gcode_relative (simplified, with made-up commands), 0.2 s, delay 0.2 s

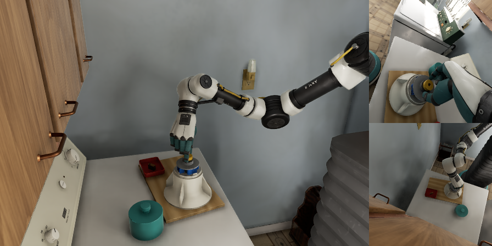R 479 -340 166, 0 -1 -100, 45 89 -1, 23, tips 15 21 124, 15 73 125, 7 44 74, -10 40 66, -21 39 59. Base. Camera 693 427 634, -23 -88 -40, -97 26 0

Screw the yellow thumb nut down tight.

G91 G1 X0.0 Y0.0 Z0.4 A0.2 B0.0 C2.3 S22.6
